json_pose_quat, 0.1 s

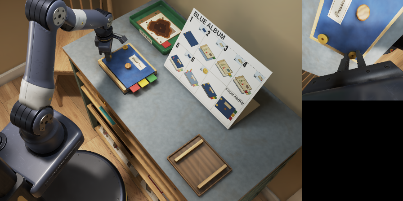R 512 25 63, 0 0 -100, -88 -48 0, 23. Base. Camera -197 -645 1196, 45 29 -84, 52 -85 -1
{"arm": {"position": [0.512, 0.025, 0.063], "rotation": [0.000, -0.859, 0.511, -0.003], "gripper": 0.023}, "base": [0.000, 0.000, 0.000]}

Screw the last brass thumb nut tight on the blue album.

{"arm": {"position": [0.512, 0.025, 0.064], "gripper": 0.036}}
